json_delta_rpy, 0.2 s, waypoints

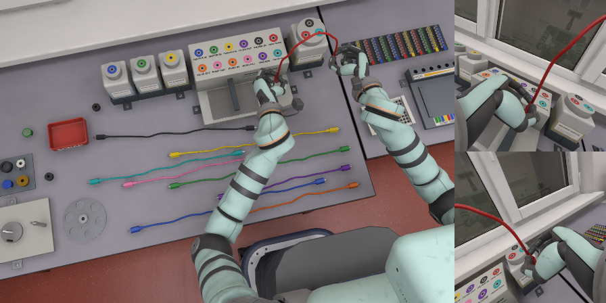R 594 -102 916, 66 61 -44, 67 -74 -4, 0, tips 14 32 90, 15 47 92, 5 38 53. L 591 23 873, 56 -70 -44, -77 -64 3, 0, tips 14 -32 90, 15 -47 91, 5 -37 53. Base. Camera 187 246 1801, 25 -6 -97, -22 -98 0

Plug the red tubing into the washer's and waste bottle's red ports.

{"right": {"position": {"x": 4.2, "y": 1.5, "z": 0.5}, "rotation": {"roll": -0.2, "pitch": 0.0, "yaw": 0.0}, "thumb": {"thumb_x": 1.2, "thumb_y": 5.3, "thumb_z": -2.7}, "index": {"index_x": 1.0, "index_y": -4.9, "index_z": -2.8}, "middle": {"middle_x": 0.0, "middle_y": 0.0, "middle_z": 0.2}}, "left": {"position": {"x": 7.3, "y": 1.8, "z": 0.5}, "rotation": {"roll": -0.2, "pitch": 0.0, "yaw": 0.0}, "thumb": {"thumb_x": 1.0, "thumb_y": -5.1, "thumb_z": -2.2}, "index": {"index_x": 1.2, "index_y": 4.6, "index_z": -2.2}, "middle": {"middle_x": 0.0, "middle_y": 0.0, "middle_z": 0.1}}, "base": {"forward": 0.0, "left": 0.2, "turn_left": 0.0}}
